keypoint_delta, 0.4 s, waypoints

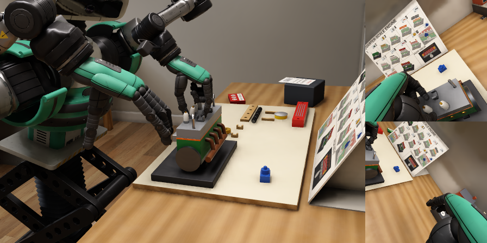R -100 229 583, 1 100 0, 99 -1 16, 96, tips 15 -12 123, 21 106 124, 4 106 125, -13 107 122, -28 104 102. L 15 302 908, 0 100 0, -98 0 19, 15, tips 15 -25 125, 15 -66 126, 7 -44 74, -10 -40 66, -22 -39 59. Base. Camera 1256, -2 34 94, 100 6 0

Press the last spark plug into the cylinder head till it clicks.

R501500500t500500500 L502477499512500499486500504t499487497i500500500m500500500r500500500l500500500 B500500500
